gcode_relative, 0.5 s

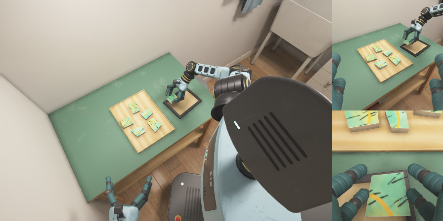R 293 -509 80, 48 48 -74, 71 -71 0, 49, tips 19 -33 131, 19 33 131, -19 33 131, -19 -33 131. L 353 53 389, 16 -92 -34, -98 -17 0, 112, tips 19 66 131, 19 -66 131, -19 -66 131, -19 66 131. Base. Camera 212 131 1047, 9 -49 -87, -99 -17 -1

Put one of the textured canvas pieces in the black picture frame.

T1 G91 G1 X-0.9 Y-0.1 Z-27.2 A-0.4 B0.0 C0.5 S49.3
